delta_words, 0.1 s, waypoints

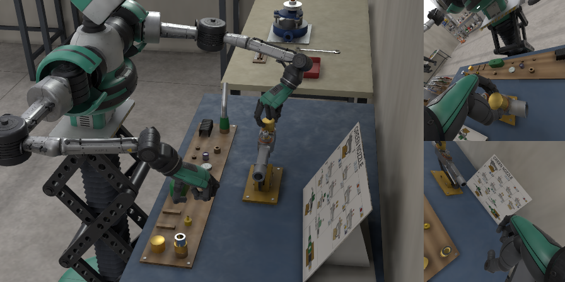R -69 925 1200, 0 100 0, 97 0 23, 27, tips 16 17 107, 16 76 107, 6 44 74, -10 40 66, -21 39 60. L 155 987 1702, -3 100 2, 90 2 44, 34, tips 15 -22 124, 24 -71 126, 6 -71 125, -10 -43 56, -22 -42 51. Base. Camera 1969, -2 53 85, 100 3 0

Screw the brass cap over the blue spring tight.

R right 0 tipaway 0 open 1t499500500i500500500m500500500r500500500l500500500 L right 1 away 2 ccw 33 open 5t500503500i500497500m499497500r500500500l501500501 B500500500
